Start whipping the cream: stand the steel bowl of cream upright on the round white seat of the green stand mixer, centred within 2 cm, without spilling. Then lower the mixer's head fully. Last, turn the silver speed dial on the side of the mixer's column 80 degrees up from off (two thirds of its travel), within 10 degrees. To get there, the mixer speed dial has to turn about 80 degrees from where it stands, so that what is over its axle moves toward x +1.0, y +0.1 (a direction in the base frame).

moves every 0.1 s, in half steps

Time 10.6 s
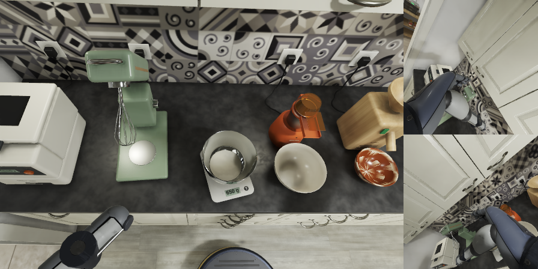C564 R579559269407523528532515594096t515488623i521606624m504606625r487607622l472604602e680580260 L476536257531523592595492470096t515512623i521394624m504394625r487393622l472396602e438582176

hold
R500506500 L500506500
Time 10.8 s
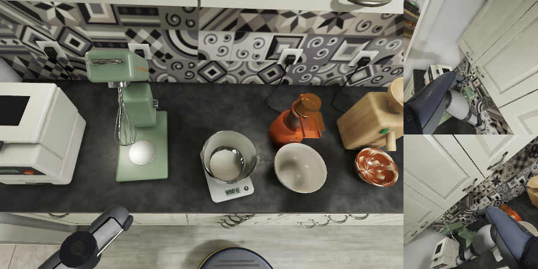C564 R579559269407523528532514594096t515488623i521606624m504606625r487607622l472604602e680580260 L476537257531523592595492470096t515512623i521394624m504394625r487393622l472396602e438582176

R500520500e500518500 L500520500e500520500
R500536500e500536500 L500536500e500536500
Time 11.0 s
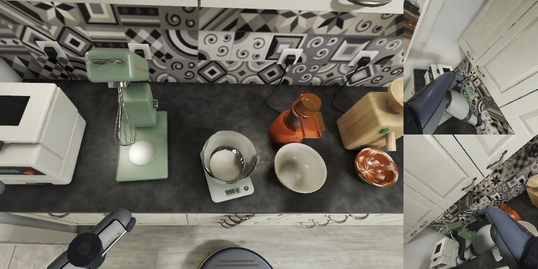C564 R579562269407523528532514594096t515488623i521606624m504606625r487607622l472604602e680582260 L476540257531523592595492470096t515512623i521394624m504394625r487393622l472396602e438584176

R500546500e500546500 L500546500e498546502
R500548500e502546500 L500548500e497548505
